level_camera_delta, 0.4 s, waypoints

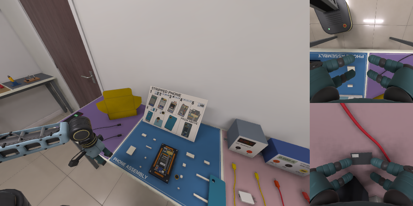R 737 651 51, 13 99 9, -45 -2 89, 33, tips 18 -25 109, 19 25 109, -19 26 111, -19 -26 110. L -262 515 238, 0 100 0, -90 0 43, 24, tips 18 20 109, 19 -20 109, -19 -20 109, -19 20 109. Base. Camera 647, 0 60 80, 100 0 0

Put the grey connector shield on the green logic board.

R498506502501499500497t501502501i500500500m500493499r500508499 L501500500500500500501t500501500i500500500m500500500r500500500 B500500500
